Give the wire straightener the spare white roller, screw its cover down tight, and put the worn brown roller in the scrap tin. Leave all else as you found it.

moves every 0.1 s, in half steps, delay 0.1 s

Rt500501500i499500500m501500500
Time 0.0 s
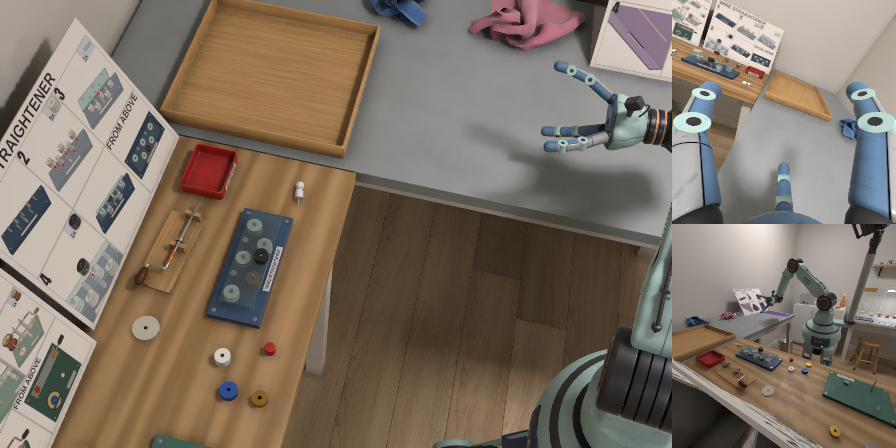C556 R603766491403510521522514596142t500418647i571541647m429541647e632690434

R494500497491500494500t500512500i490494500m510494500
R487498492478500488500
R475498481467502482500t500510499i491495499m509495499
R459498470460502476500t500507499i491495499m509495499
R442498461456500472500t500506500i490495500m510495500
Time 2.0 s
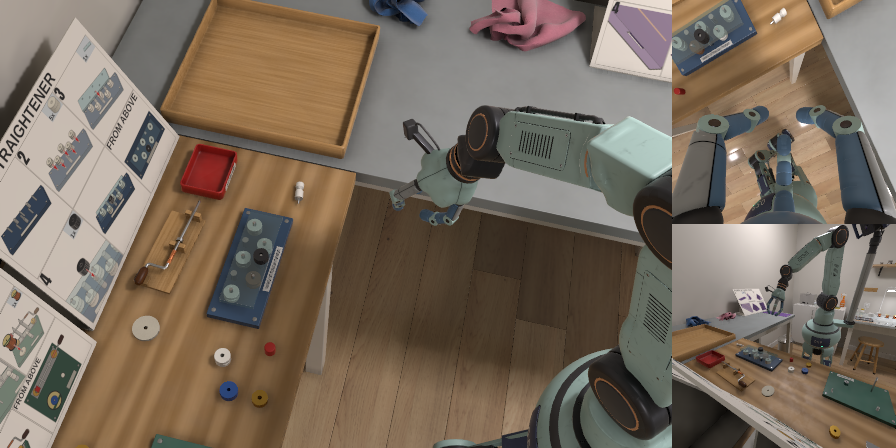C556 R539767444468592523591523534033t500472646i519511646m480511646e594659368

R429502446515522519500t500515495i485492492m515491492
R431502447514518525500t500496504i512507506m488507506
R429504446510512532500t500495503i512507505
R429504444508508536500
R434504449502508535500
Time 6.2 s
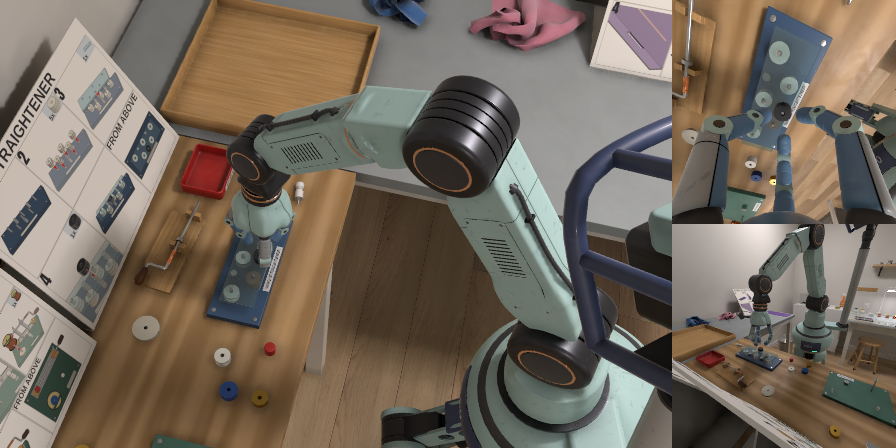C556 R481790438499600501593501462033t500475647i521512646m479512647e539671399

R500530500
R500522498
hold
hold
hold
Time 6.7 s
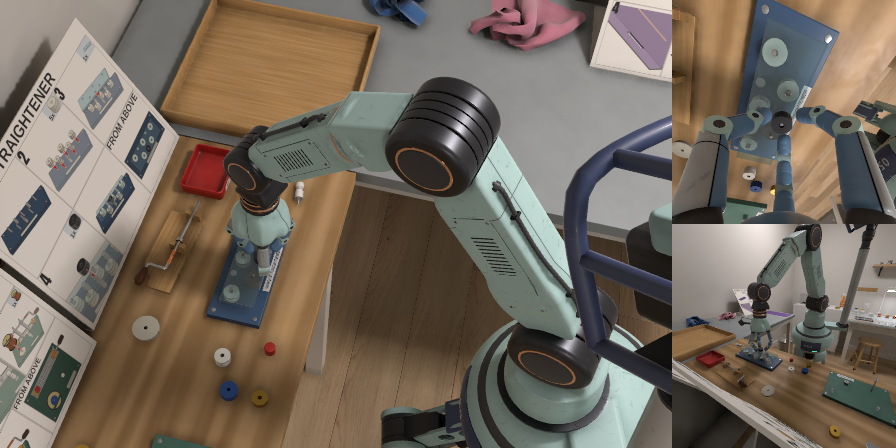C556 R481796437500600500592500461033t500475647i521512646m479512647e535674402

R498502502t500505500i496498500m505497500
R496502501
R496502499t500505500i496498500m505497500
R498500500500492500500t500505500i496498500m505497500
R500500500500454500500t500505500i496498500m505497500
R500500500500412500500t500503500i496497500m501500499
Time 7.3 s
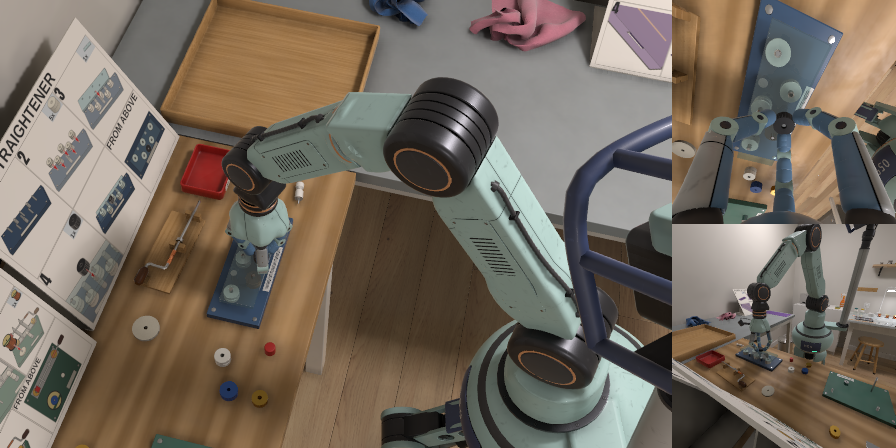C556 R480796437500600500593500464023t500481647i517510647m483510647e535675402

R500500500500394500500t500502499i499499499m504499498
R502500500500392500500t500506497i494496497m509496496
R502500500500390500500t500510495i490494494m514492493
R502500500502388500500t500513494i487492492m517491491
R500500500502390500500i487493493m516492492
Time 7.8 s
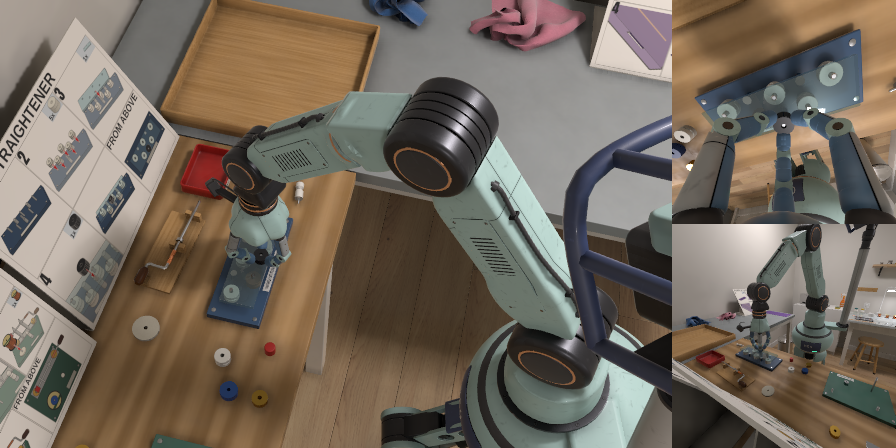C556 R480796437500600500578500563019t500482647i515508646m484508647e535675402

R500498500500392500500
R502498502500390500500
R502500502502390500500m515491492
R502498502502390500500
R502498502500390498500
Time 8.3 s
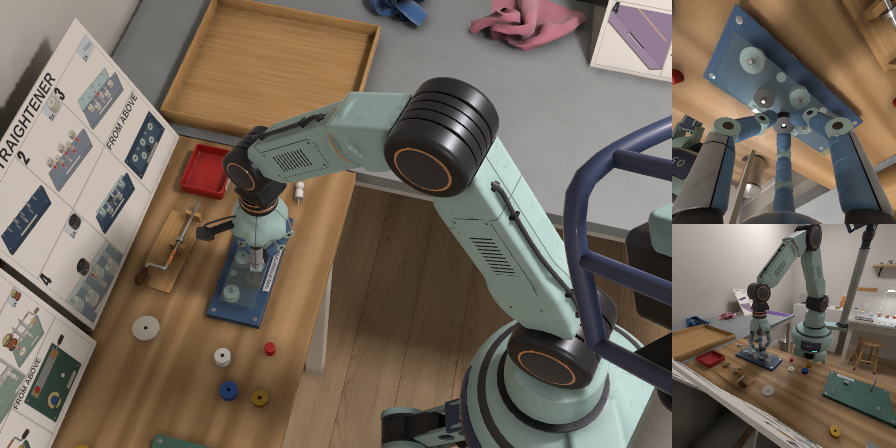C556 R480796437500600500496500600018t500483647i515508646m485508647e535675402

R500500502500392498500
R500498502502390500500
R500498502502390500500
R500500502500388500500i486495493m514491492
R500498502500388500500
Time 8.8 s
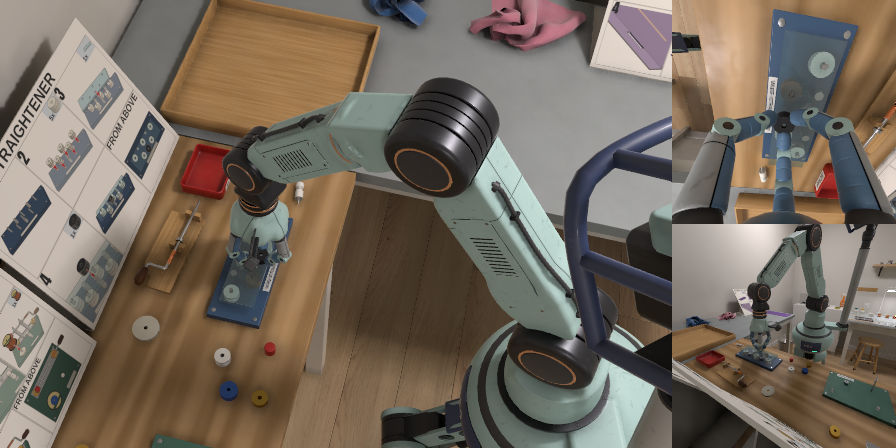C556 R480796437500600500412500547018t500483647i515508646m485509647e535675402

R500498502502390500500
R500498502502392500500
R500498502502390500500
R498498502500390500500
R498498502500390500500
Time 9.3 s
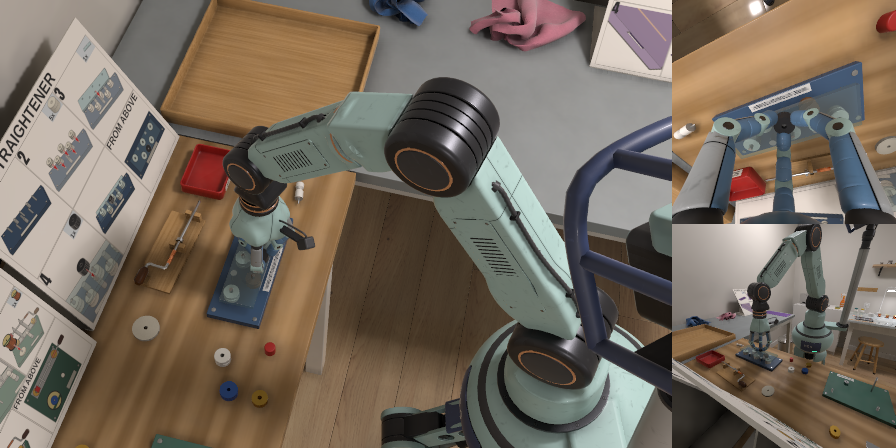C556 R480796437500600500415500447018t500483647i515509646m485508647e535675402

R498498502502390500500
R498498502502390500500
R498498500502392500500
R498498500502392500500
R500498500500388500500
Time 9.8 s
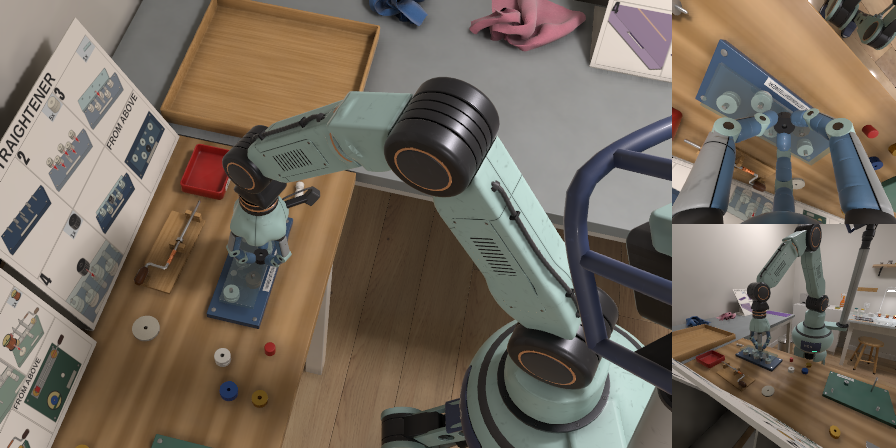C556 R480796437500600500502500400018t500483647i515509646m485508647e535675402

R500498500500396500500
R500498500502436500500
R500498500502478500500
Rt500510496i489494495m513492494
Rt500508496i491496496m511493495
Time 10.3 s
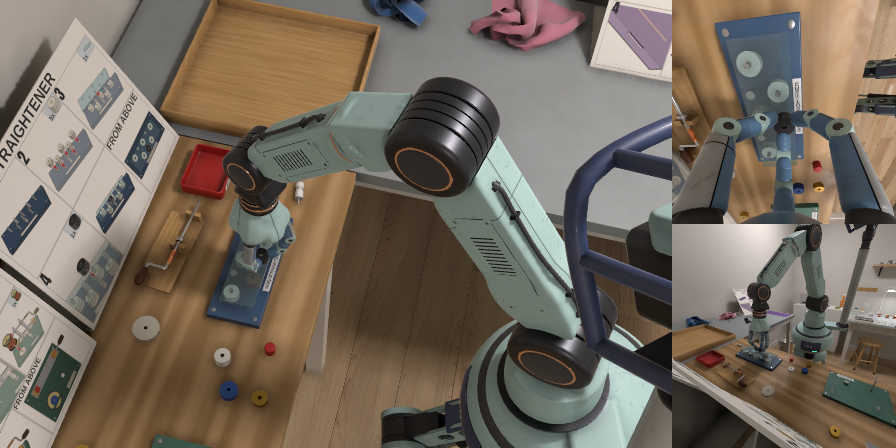C556 R480796437500600500566500425018t500483647i514509646m484508647e535675402

hold
hold
Rm512492494
R500498498
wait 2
Rt500507497i493496497m509494496
Rt500502499i498499499m503498499
Rt500499500i501501500m499501500
R500498500500508500500t500497500i503502500m497502500
R500500500498546500500t500495500i504503500m496503500
R500500500498588500500t500494500i506503500m495503499
R500500500500606500500t500496500i504502500
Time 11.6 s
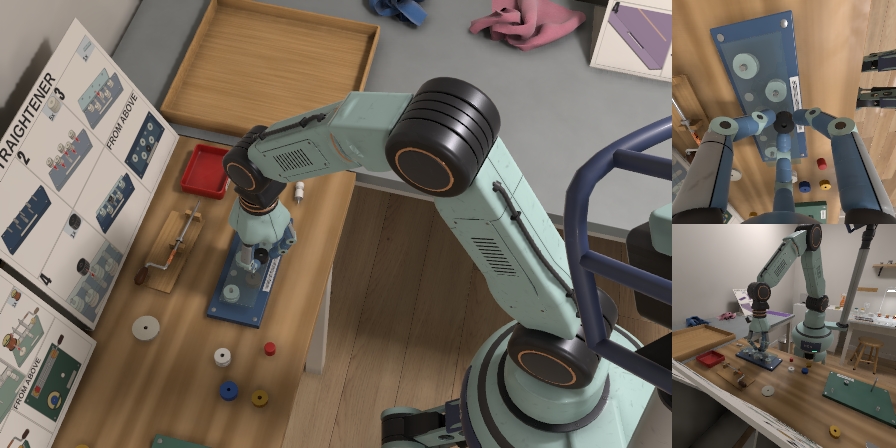C556 R480796437500600500546500411028t500478647i518511646m481511648e535675402

R500500500500608500500m498501499
R500500500500610500500m500501500
R500500500500610500500
R500500500498610502500
R500500500498612502500
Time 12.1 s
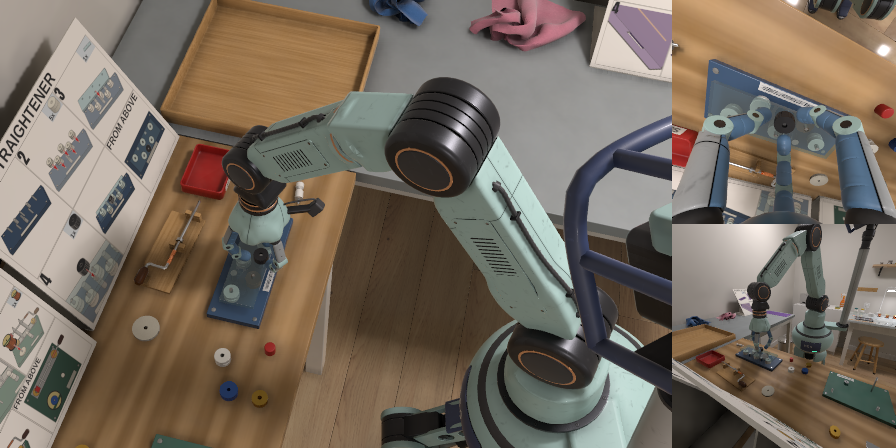C556 R480796437500600500457501410034t500475647i521512647m478513647e535675402

R500500500500610500500
R500500500500608500500
R500500500498608500500
R500500500498610500500
R500500500500610500500
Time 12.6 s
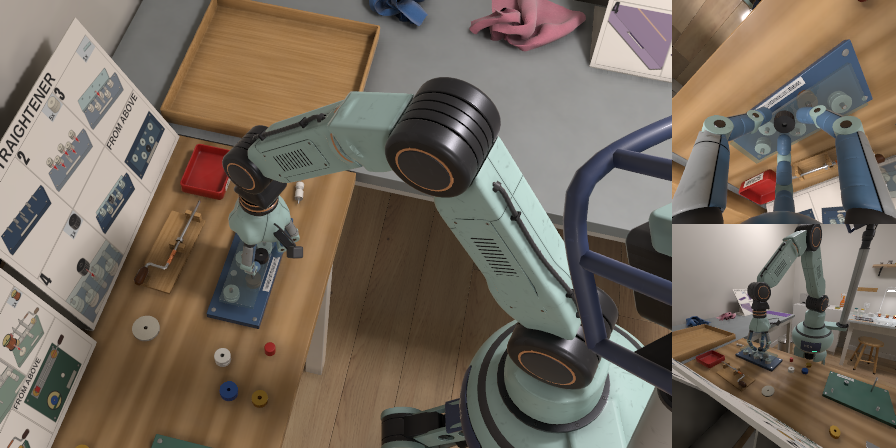C556 R480796437500600500400500492034t500475647i521512647m478513647e535675402

R500500500500608502500
R500500500500610502500
R500500500498610500500
R500500500498610500500
R500500500500610500500
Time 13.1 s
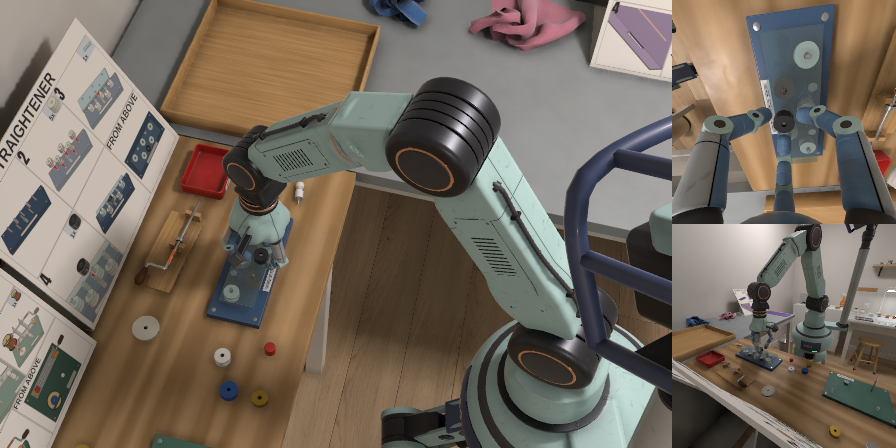C556 R480796437500600500443500582034t500475647i521512647m478513647e535675402

R500500500500610500500
R500500500500610502500
R500500500500610502500
R500500500500608500500
R500500500498610500500
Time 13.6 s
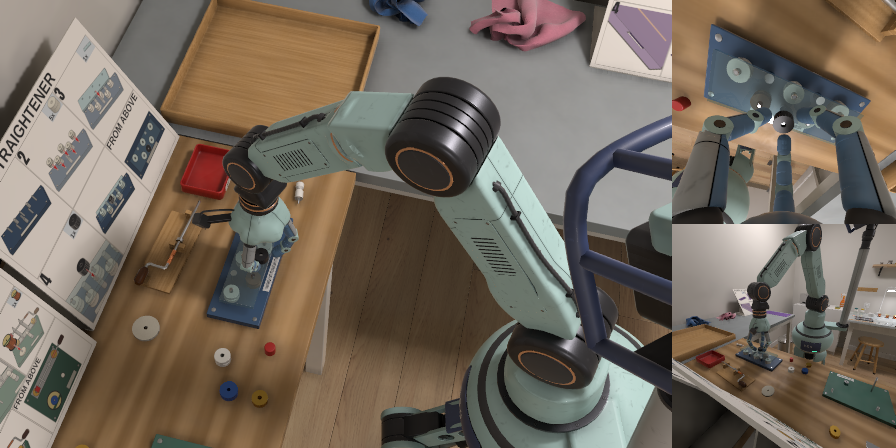C556 R480796437500600500542500591034t500475647i521512647m478513647e535674402

R500500500498610500500
R502500500500610500500
R500500500500610500500
R500500500500610500500
R500500500500602500500
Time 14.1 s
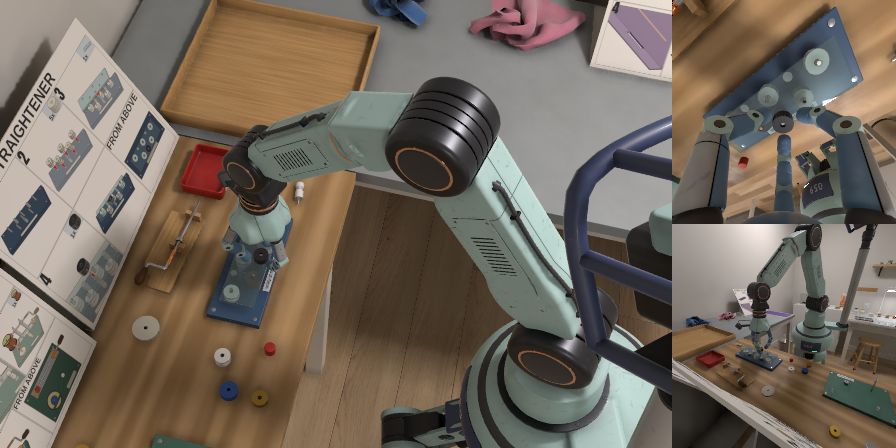C556 R480796437500600500600500509034t500475647i521512647m479513647e535675402

R500500500500562500500
R500500500500522500500
hold
R500500500500500500500
Rt500506500i496497500m505497500
R498502498
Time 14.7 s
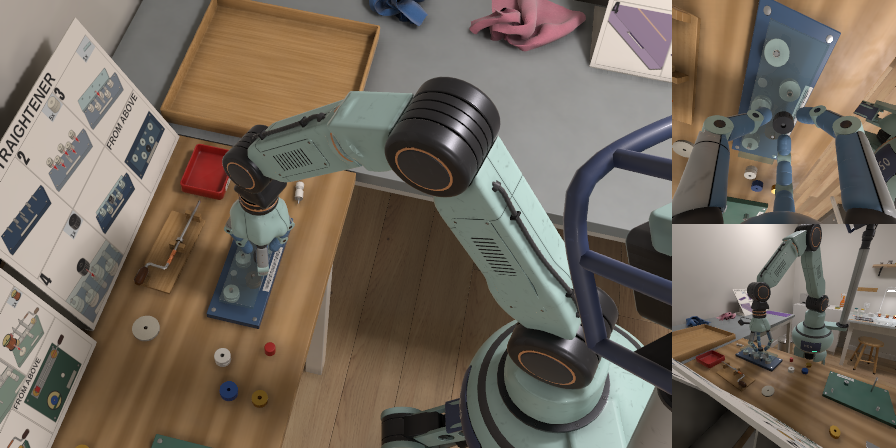C556 R480796437500600500592500461034t500475647i521512647m479513647e535675402

Rt500506500i496498500m505497500
R500502500t500506500i495498500m505497500
R500502500500492500500t500506500i496498500m505497500
R500500500500454500500t500500499i498499500m501499500
R500500500500412500500t500505497i495496497m506496496
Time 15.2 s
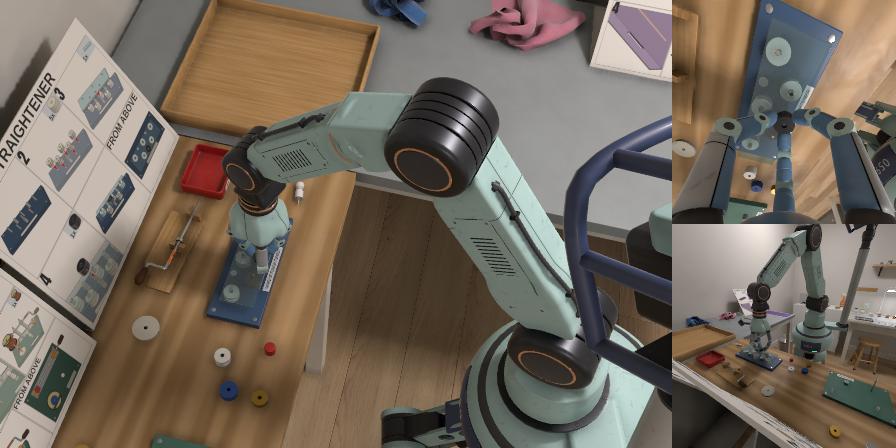C556 R480796437500600500593500463021t500483648i517510647m484510648e535675402

R500502500502392500500t500509495i490493494m511494493
R500502500502390500500t500513494i487491492m515492491
R500500500500392500500
R500498500500390500500i488491493m514493493
R500498500500390500500
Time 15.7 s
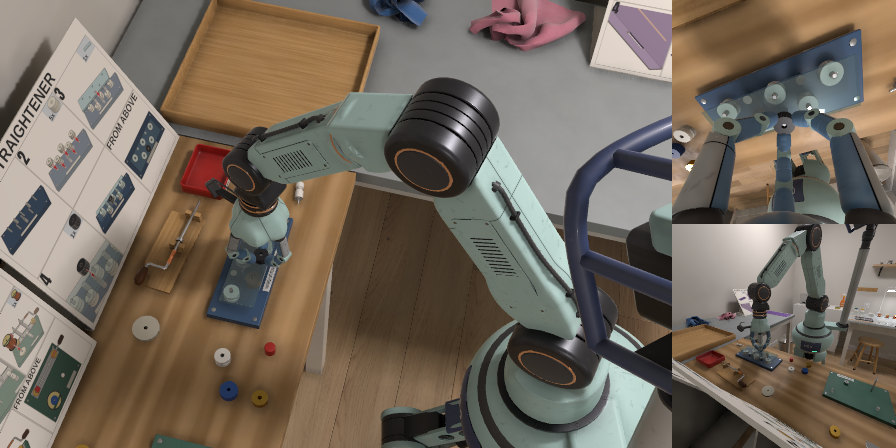C556 R480796437500600500584500554019t500483646i515510646m485509646e535675402

R500500500502390500500
R500500500502390500500
R500498500500390498500
R500498502500390498500
R500500500500390500500
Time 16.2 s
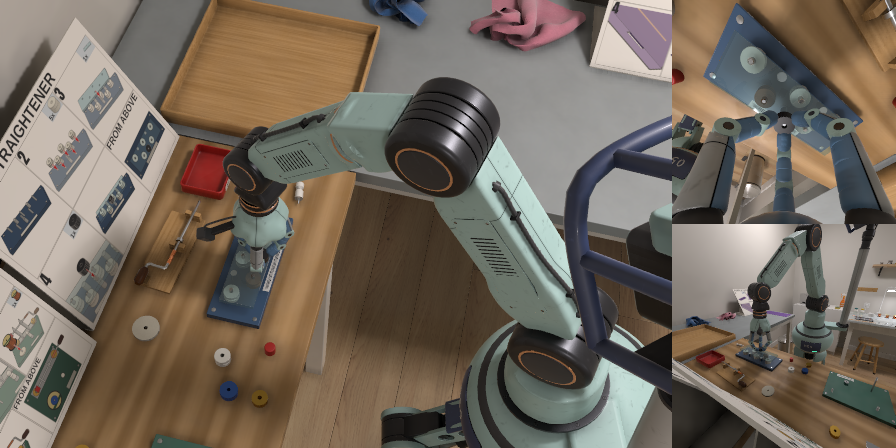C556 R480796437500600500496500600019t500483646i515510646m485509646e535675402

R500498500500390500500
R500498500502390500500t500511495i489490493
R500500500502390500500
R500498500500390500500
R500498500500390500500
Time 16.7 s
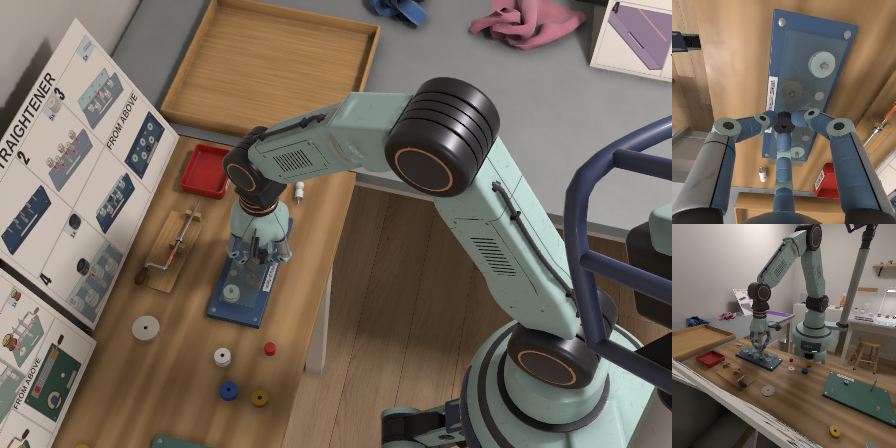C556 R480796437500600500412500547019t500483646i515510646m485509646e535675402

R500500500502390500500
R500498500502390500500
R498498500500390498500
R498498500500390498500
R500498500502390500500
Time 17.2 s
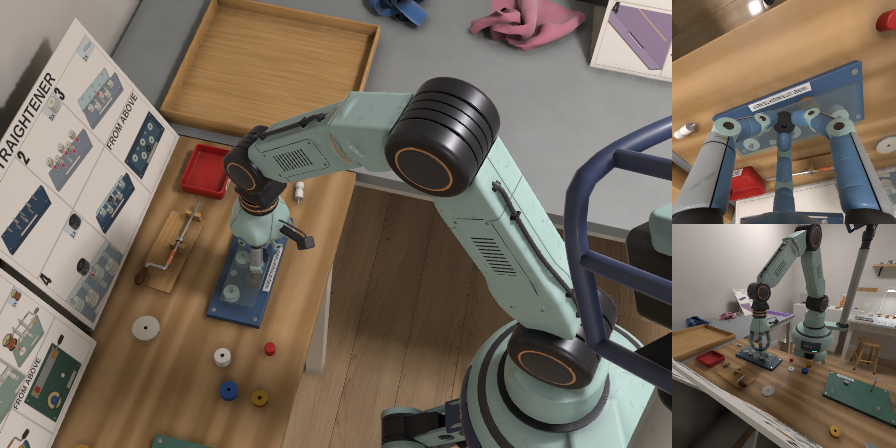C556 R480796437500600500421500439019t500483646i515509646m485509646e535675402

R500498500502390500500
R500498500500390500500
R500498500500390500500
R500498500502390500500
R500498500502390500500
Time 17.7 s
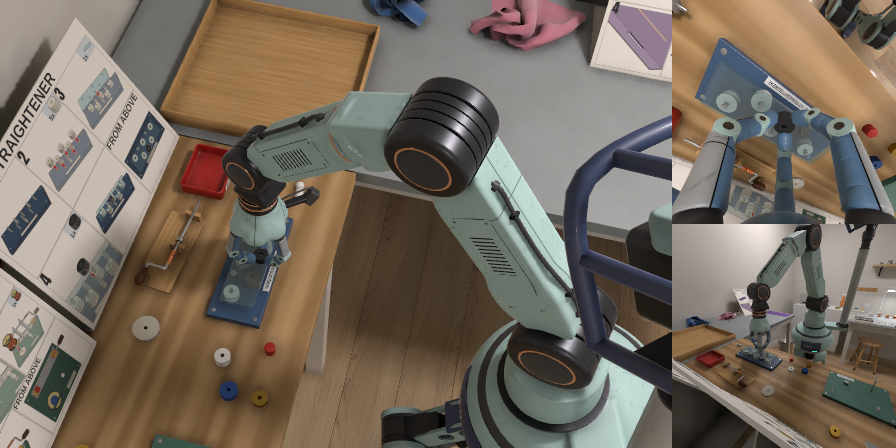C556 R480796437500600500502500400019t500483646i516509646m485509646e535675402

R500498500500398500500
R500498500500436500500
hold
Rt500510496i490491494m511493494
R500498500500500500500t500508497i492492496m509495496
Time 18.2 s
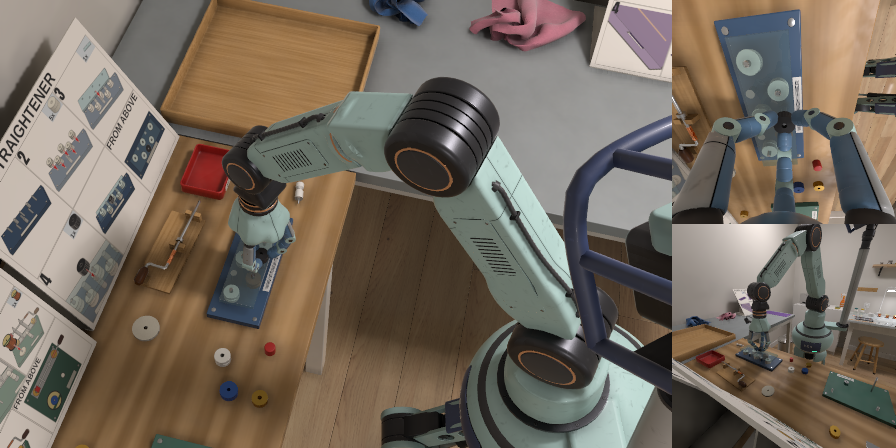C556 R480796437500600500566500425019t500483646i516509646m485509646e535675402

Rt500506498i494494497m507496497
Rt500502499i498498499m502499499
Rt500499500i500501500m499500500
R500500500t500497500i502502500m498501500
R500500500500508500500t500495499i504502499m496502499
R500500500500546500500t500494499i506503499m495503499
R500500500500588500500i503501500m496502500
R500500500498606500500t500498500
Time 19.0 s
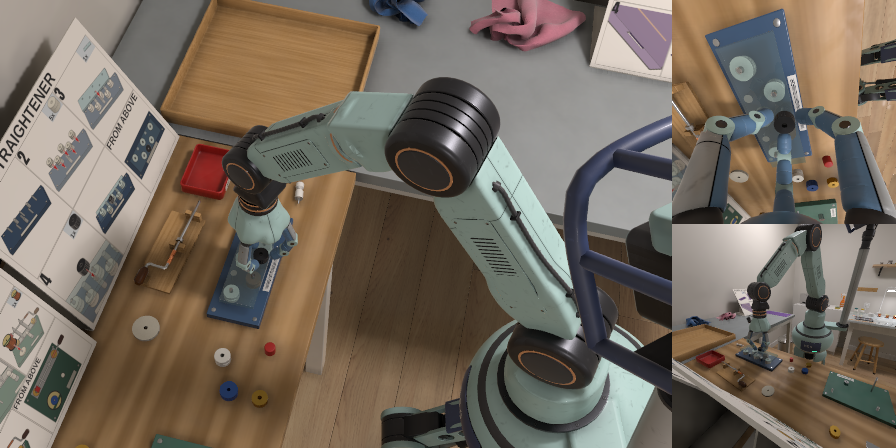C556 R480796437500600500546500411031t500477646i521512646m480512646e535675402

R500500500498610500500
R500500500500610500500
R500500500500610500500
R500500500500610500500
R500502500498608500500
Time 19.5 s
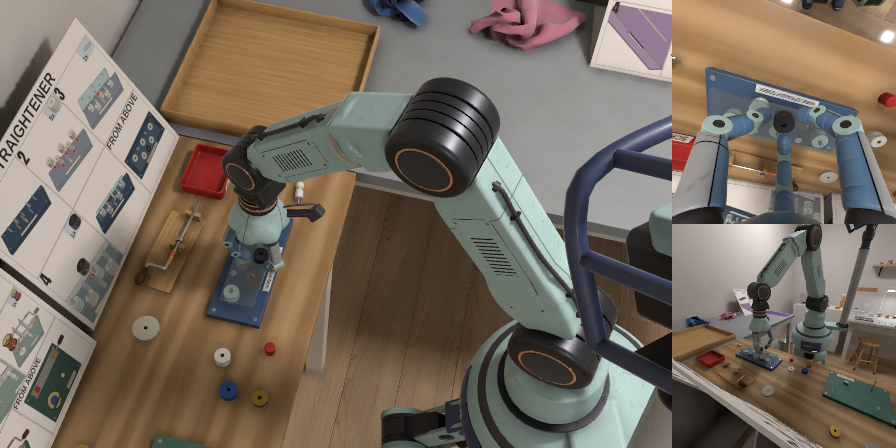C556 R480795437500600500447500415033t500476646i521512646m479512647e535675402

R500502500498608502500
R500500500500610502500
R500498500500610500500
R500500500498610500500
R500500500498610500500
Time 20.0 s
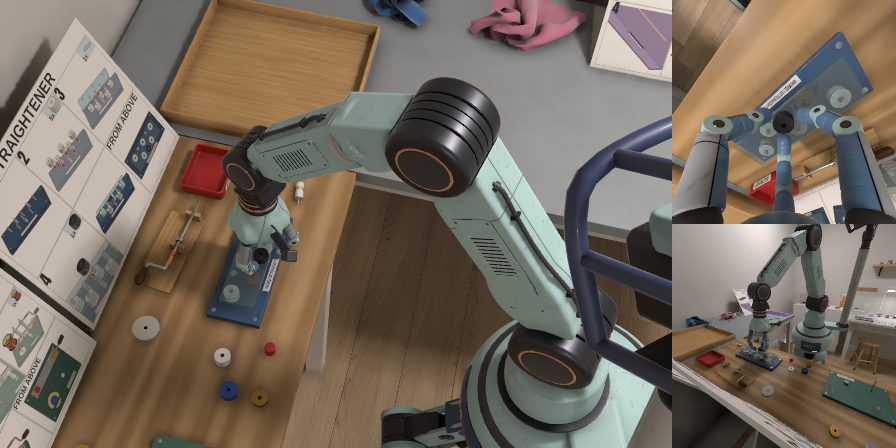C556 R480796437500600500400500503033t500476646i521512646m479512647e535675402

R502500500500610500500
R500500500500610500500
R500500500500610502500
R500500500500608502500
R500500500498610500500
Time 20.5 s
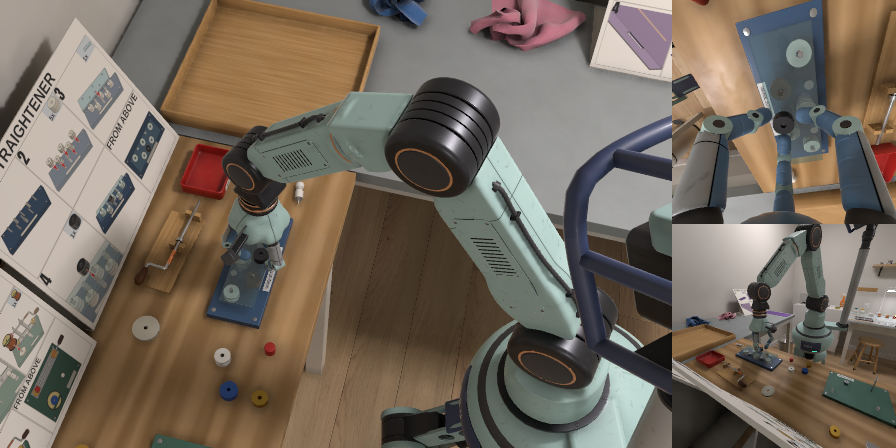C556 R480796437500600500452500588033t500476646i521512646m479512647e535675402

R500500500498610500500
R500500500500610500500
R500500500500608500500
R500500500500608502500
R500500500500610502500
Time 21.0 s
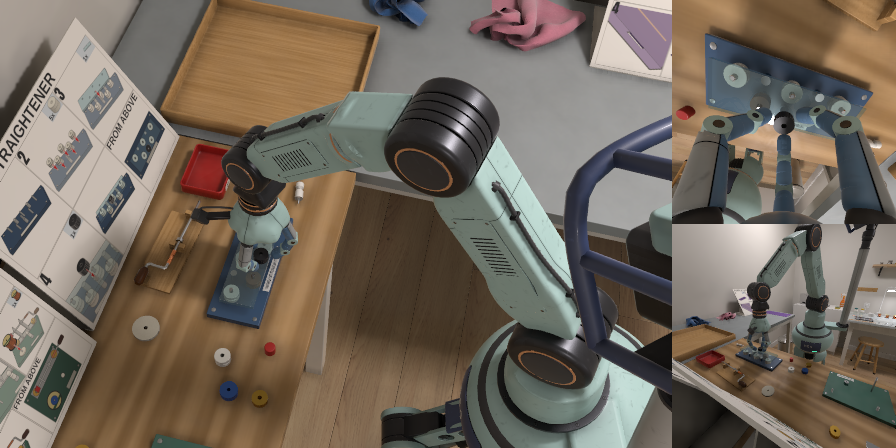C556 R480796437500600500551500586033t500476646i521512646m479512647e535675402

R500500500500610500500
R500500500498610500500
R500500500498610500500
R500500500500608500500
R500500500500602500500
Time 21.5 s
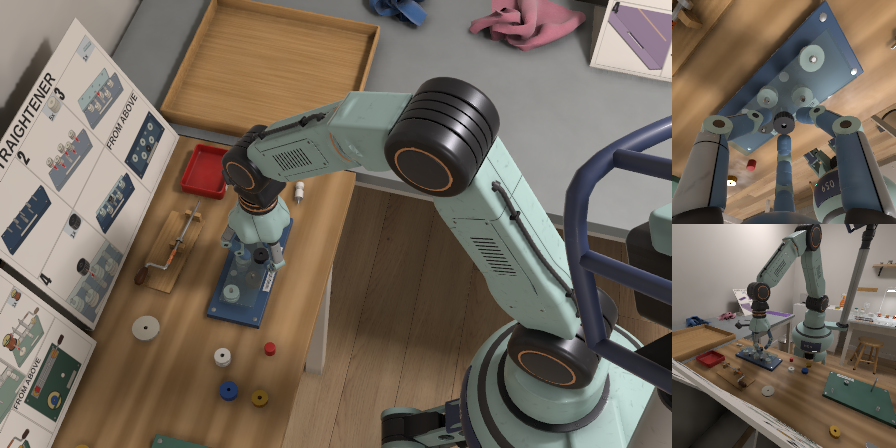C556 R480796437500600500600500499033t500476646i521512646m479512647e535675402

R500500500500564500500
R500500500500522500500
hold
hold
Rt500504500i496498500m504497500
hold
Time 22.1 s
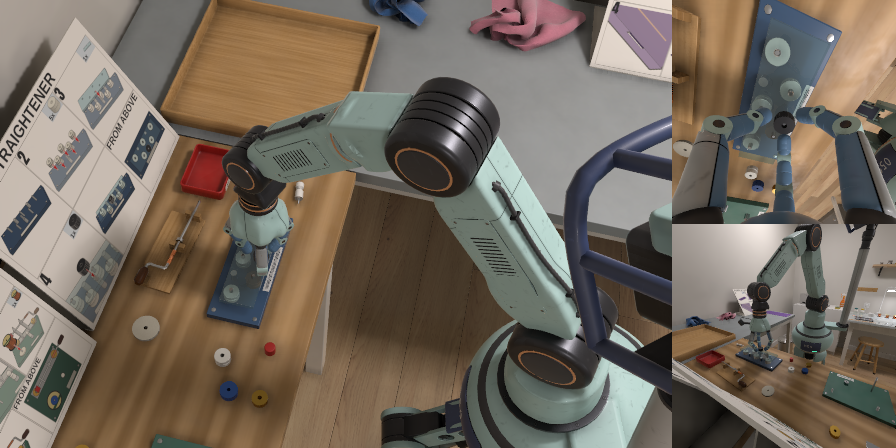C556 R480796437500600500592500461033t500476646i521512646m479512647e535675402

Rt500504500i496498500m504497500
R500500500500492500500t500504500i496498500m504498500
R500500500500452500500t500504500i496498500m504498500
R500500500500412500500t500504500i496497500m501500500
R502500500502394500500t500501499i498498498m504499498
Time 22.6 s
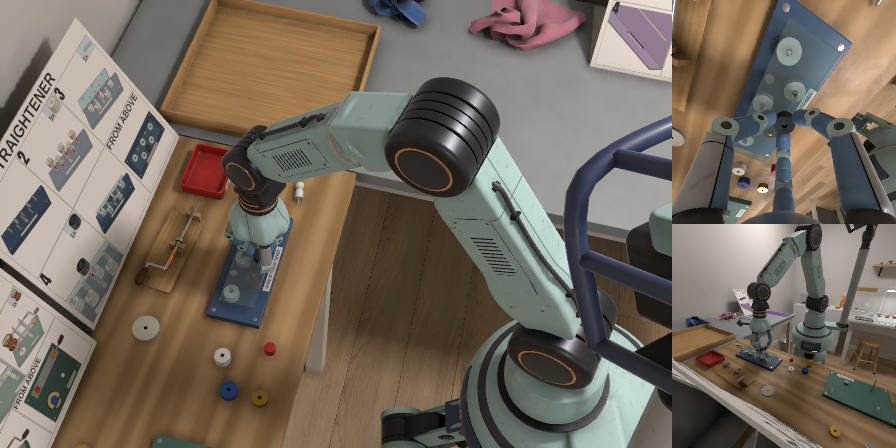C556 R480796437500600500599500485021t500482647i516510647m483508647e535675402

R502500500502392500500t500505497i493494495m510496495
R500500500500390500500t500509496i488492493m515494493
R500500500500390500500t500510496i487492493m515494493
R500500502502390500500i487492493
R500500502502390500500t500509496
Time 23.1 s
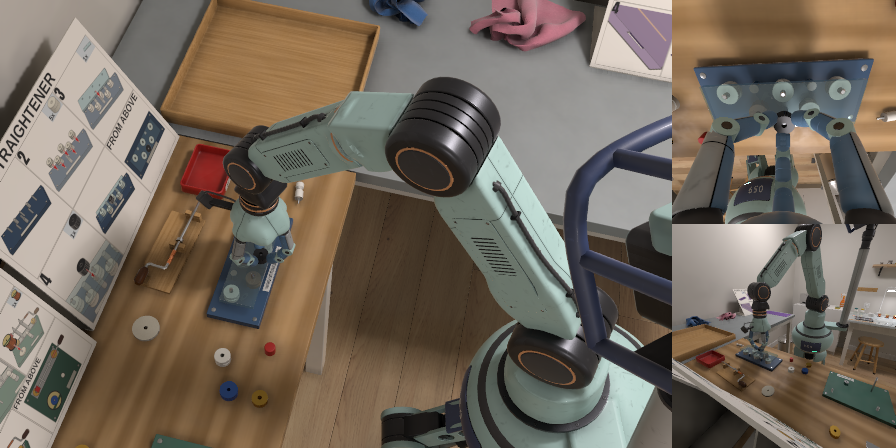C556 R480796437500600500564500577019t500483646i515509646m485507646e535674402

R498498500500390498500
R498500500500390498500
R500500500500390500500
R500498500500390500500
R500500500500392500500
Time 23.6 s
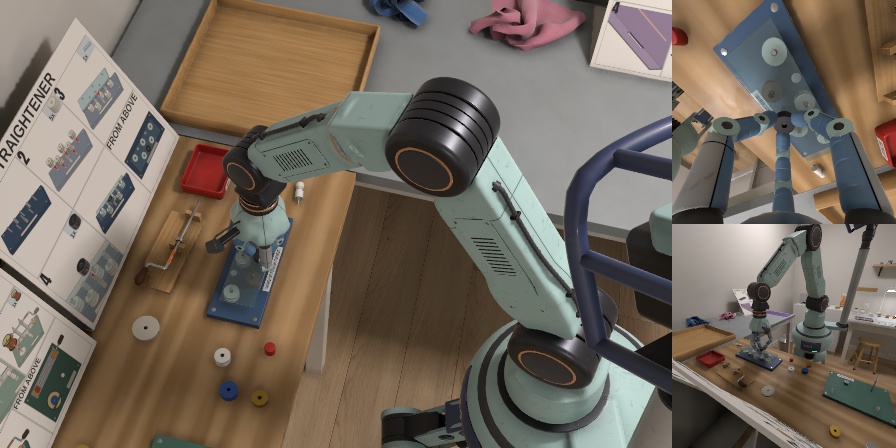C556 R480796437500600500465500594019t500483646i515509646m484507646e535675402

R500500500500392500500
R500498500502390500500i488491493m515496493
R498500500502388500500
R500500500500390500500
R500498500500390500500
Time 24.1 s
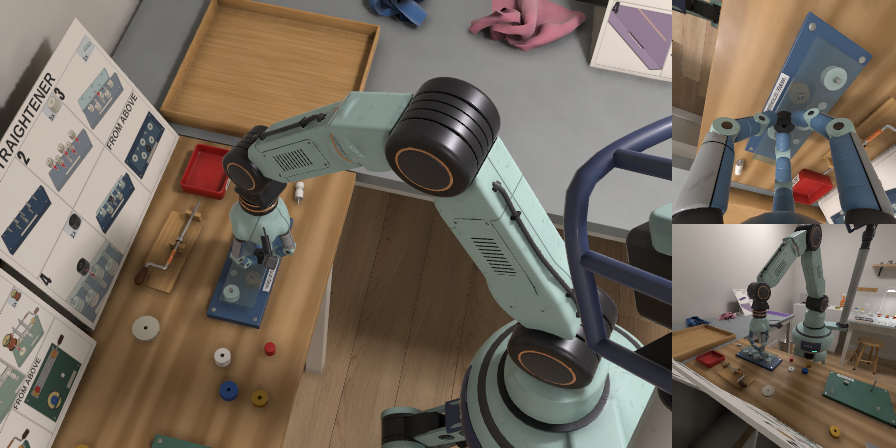C556 R480796437500600500402500517019t500483646i515509646m485508646e535674402

R500498498502390500500
R500500498502390498500
R500500498500390498500
R500498498500390500500
R500498500500390500500
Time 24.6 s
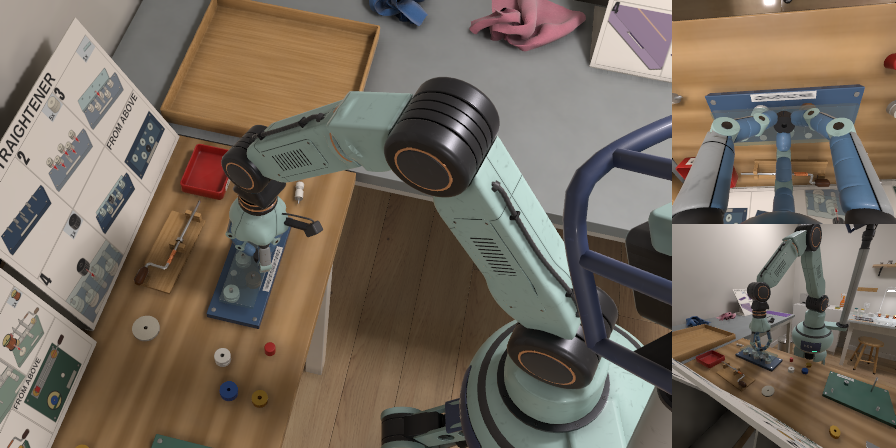C556 R480796437500600500435500424019t500483646i515509646m485508646e535675402

R500500500502390500500
R502500498502392500500
R502498500500390500500
R502498500500388498500
R502498500502396500500
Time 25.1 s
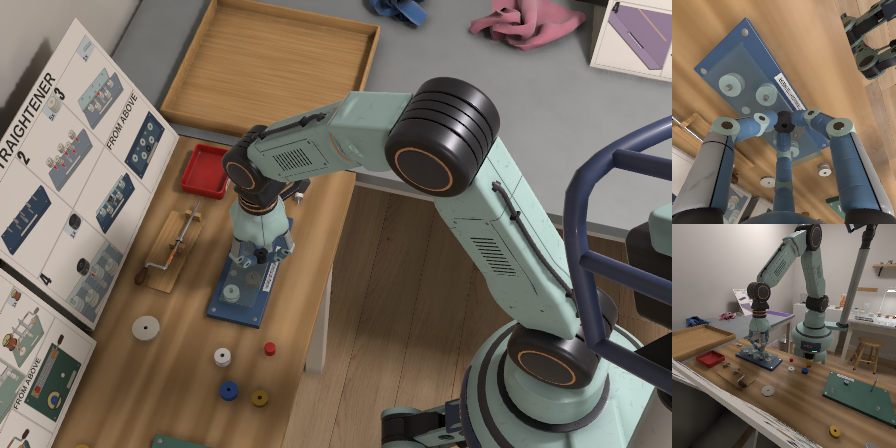C556 R480795437500600500533500405019t500483646i515509646m485508646e535674402

R502498500502436500500
hold
R502500500500498500500
hold
hold
Rt500507497i490494495m511496495
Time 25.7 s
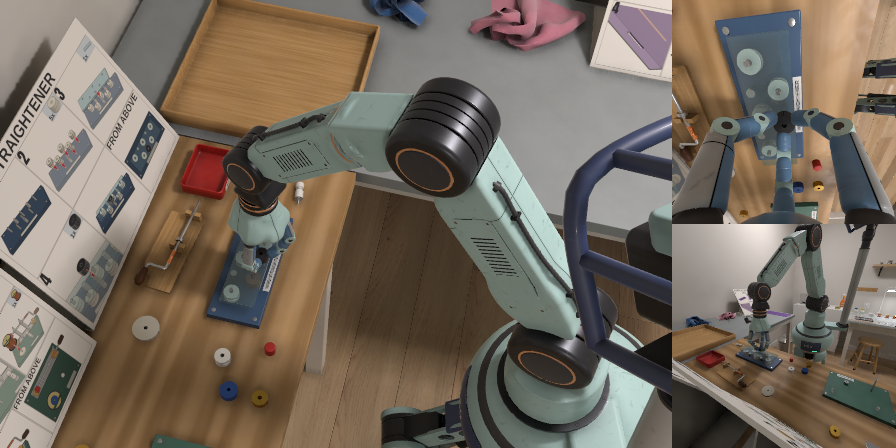C556 R480795437500600500566500425019t500483646i515509646m485508646e535674401

Rt500502499i497498499m504499499
Rt500499500i501500500m499501500
R502500500500508500500t500497500i503502500m497502500
R500500500500546500500t500495500i504502500m496503500
R500500500498588500500t500494500i505503500m495504500
R500500500498608500500t500496500
R500500502500610500500i502501500m498501500
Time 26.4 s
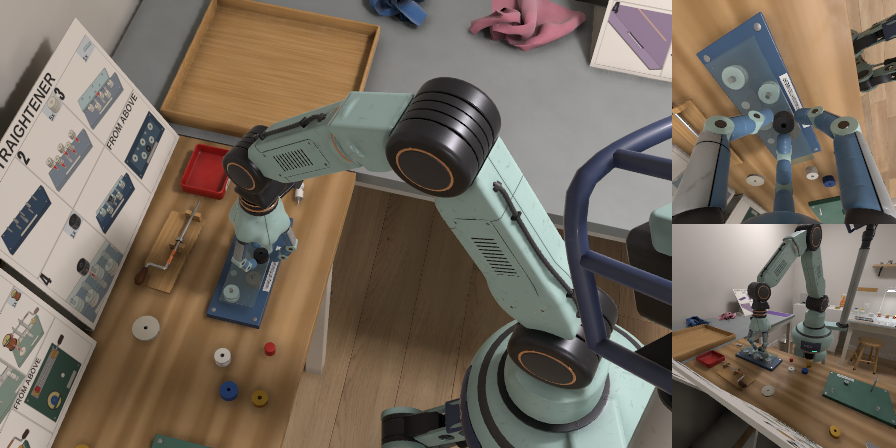C556 R480795437500600500527500404031t500476646i520512646m480512647e535674402

R500500500500610500500
R500500500498608500500
R500500500498610500500
R500500500500610500500
R500500500500610500500
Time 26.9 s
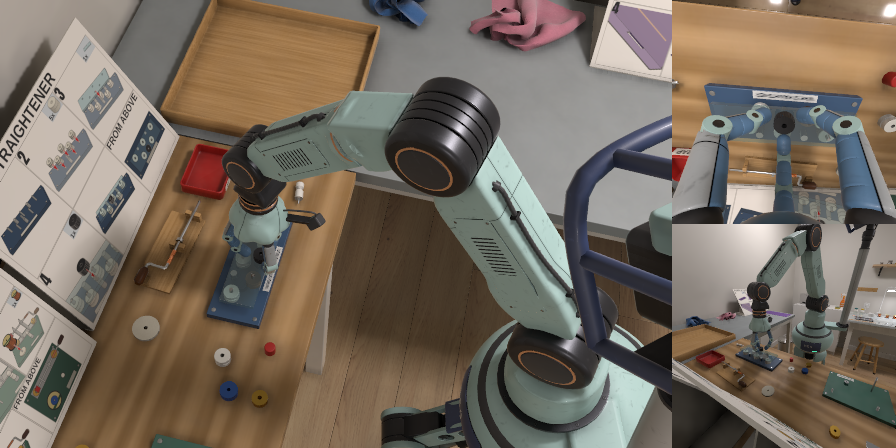C556 R480795437500600500431500428033t500475646i521512646m478512647e535675402

R500500500500610502500
R500500500500608502500
R500500500498610500500
R500500500498610500500
R500500500500610500500
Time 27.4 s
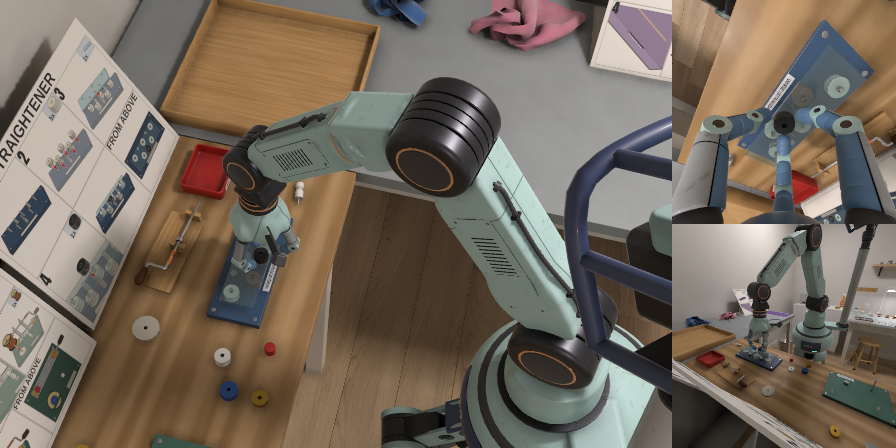C556 R480795437500600500403500523033t500475646i521512646m478512647e535674402

R500500500500610500500
R500500500500608502500
R500500500498610502500
R500500500498610500500
R500500500500608500500
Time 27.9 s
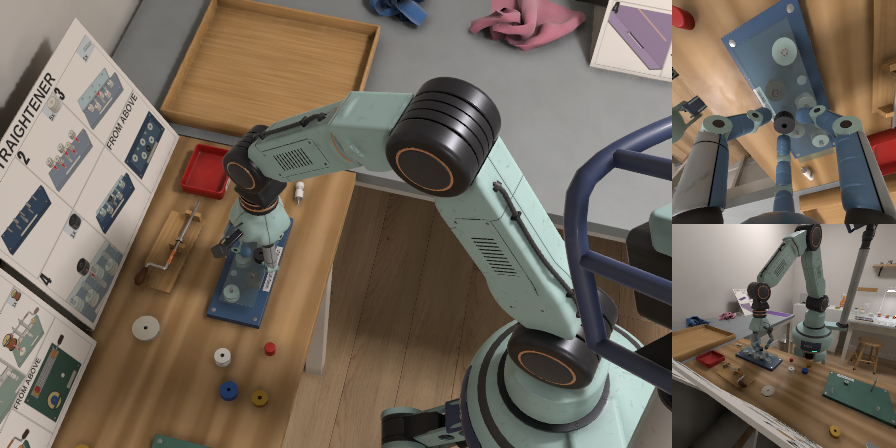C556 R480795437500600500471500596033t500475646i521512646m478512647e535674402

R500500500500610500500
R500500500500610500500
R500500500500608500500
R500500500500608502500
R500500500500610502500
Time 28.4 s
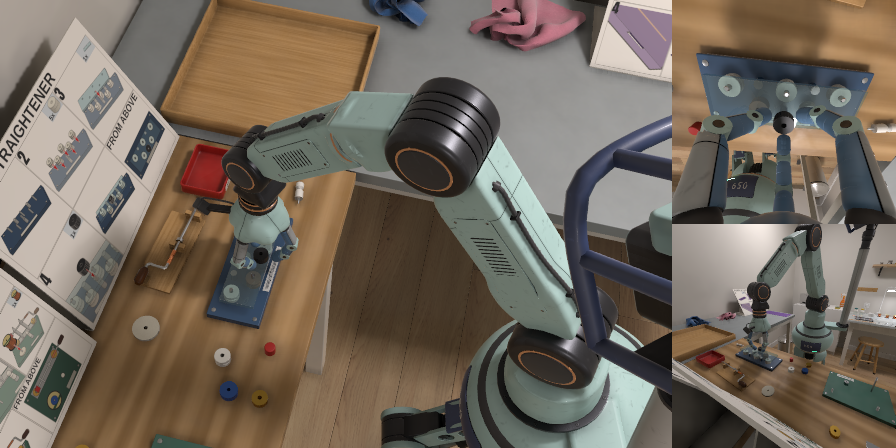C556 R480795437500600500575500566033t500475646i521512646m478512647e535674402

R500500500500610500500
R500500500498610500500
R500500500498610500500
R500500500500602500500
R500500500500562500500
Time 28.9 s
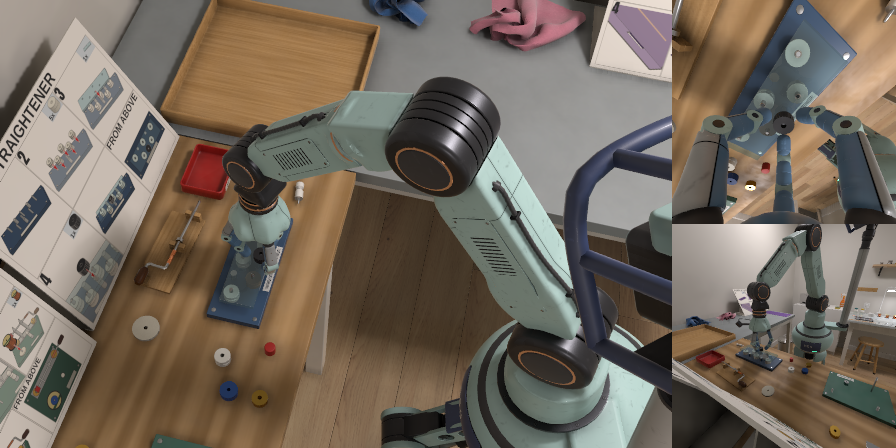C556 R480795437500600500598500479033t500475646i521512646m478512647e535674402

R500500500500522500500
hold
hold
R500500500500498500500t500504500i496498500m505498500
hold
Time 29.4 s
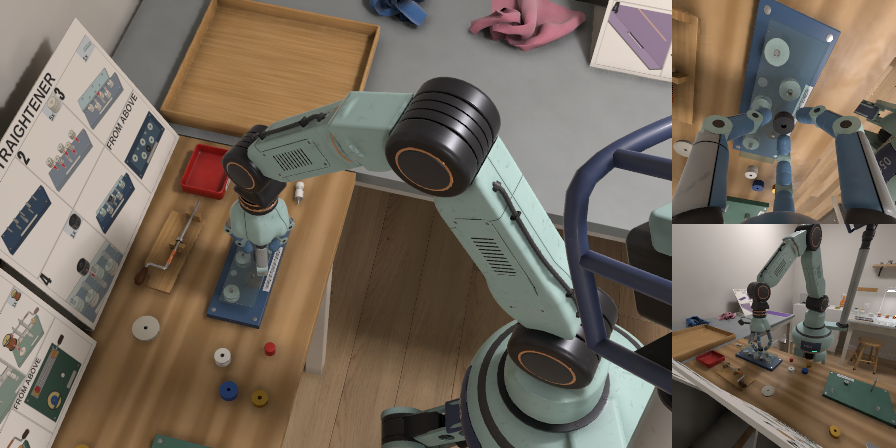C556 R480795437500600500592500461033t500475646i521512646m478512647e535674402

Rt500504500i496498500m505498500
R500500500500492500500t500504500i496498500m505497500
R500500500500454500500t500504500i496498500m504497500
R500500500502412500500t500504500i496498500m501499499
R500500500502394500500t500501500i499499500m503499499
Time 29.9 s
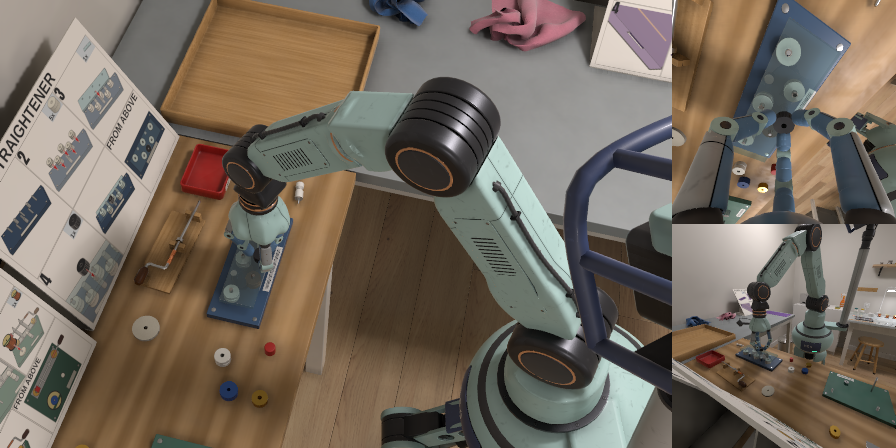C556 R480795437500600500599500485021t500481647i516510647m483508647e535674402

R500500500500392500500t500504498i495496497m509497496
R500500500500390500500t500508496i490493494m514494494
R500500500500390500500t500511495i487491492m516493492
R500500500502388500500
R500500502502390500500
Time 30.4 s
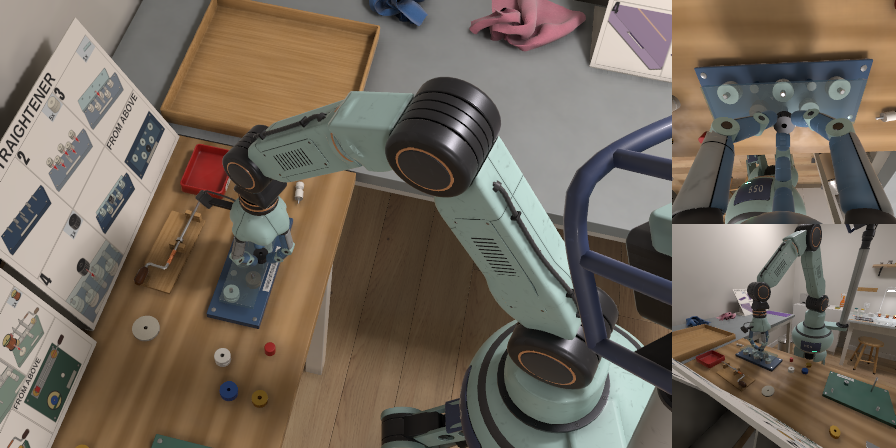C556 R480795437500600500563500577019t500482646i515509646m485507647e535674402

R500498500500392498500m516495492
R498498500500392498500
R498500500500390500500
R500498500500390500500
R500498500500390500500
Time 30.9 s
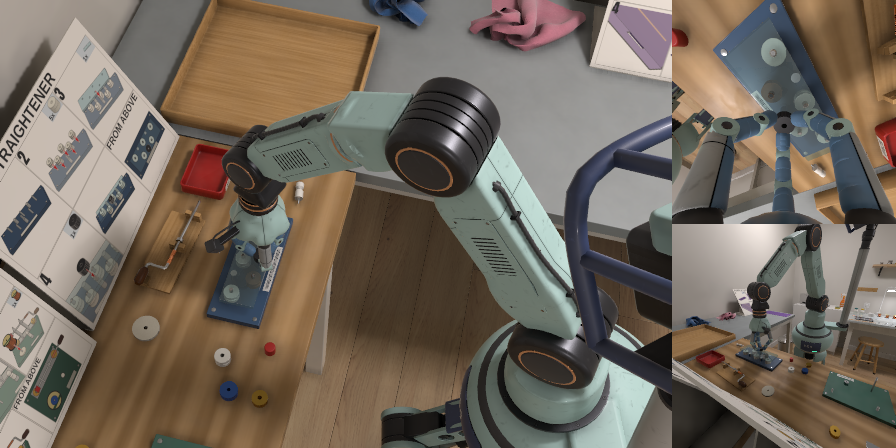C556 R480795437500600500466500594018t500483646i515509646m485507646e535675402

R498500500500388500500
R498498500502390500500
R500498500502390500500
R500500500500390500500
R498498500500390500500
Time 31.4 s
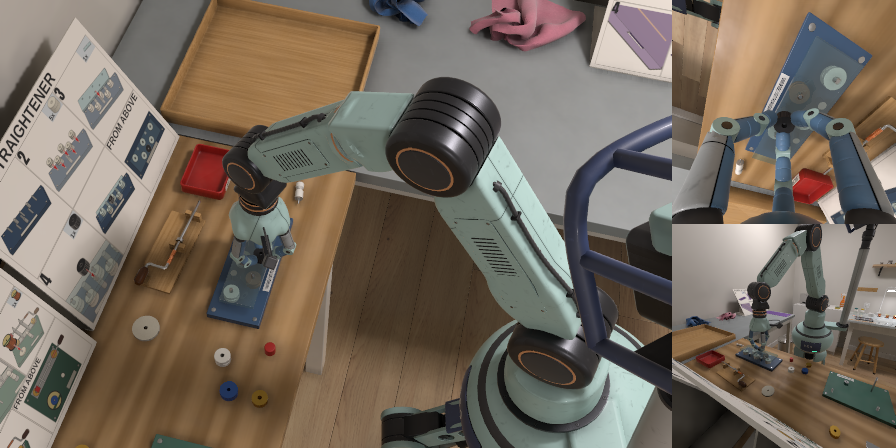C556 R480795437500600500402500517018t500483646i515509646m485507646e535674401

R500498500500392500500i488491493m516496493
R500498500502388500500
R500498500502388500500
R500500498502390498500
R500500498500392498500
